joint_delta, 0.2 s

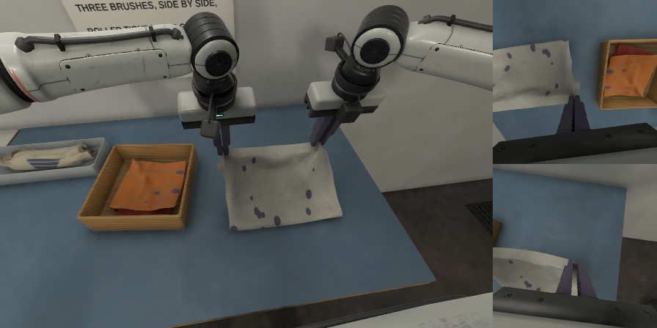R joints 91 55 -88 108 81 -85 56, 501 -254 148, 24 0 -97, -4 -100 -1, 10. L joints 97 8 -95 85 83 -83 -105, 510 -22 149, 24 -1 -97, 4 100 0, 2. Torso joints 376. Base. Head -10 50. Camera 146 -13 520, 63 -11 -76, -18 -98 0

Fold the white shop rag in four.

R542514515531519474514497 L542509516528518476515501 T501 E499500
